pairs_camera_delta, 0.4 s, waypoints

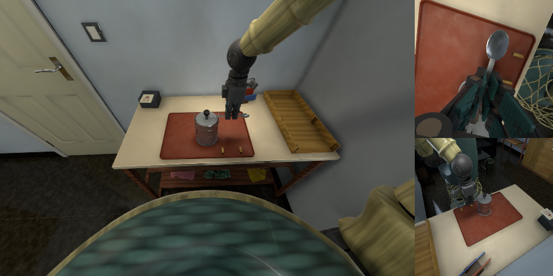R 102 -100 589, 0 63 78, 3 78 -63, 6. Base. Camera 560, 0 -63 -78

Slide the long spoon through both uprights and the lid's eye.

position x=-21 y=+2 z=+2 rotation rx=+0.0 ry=-2.6 rz=+2.0 grip=-6 | base forward=+0 left=+0 turn_left=+0.0
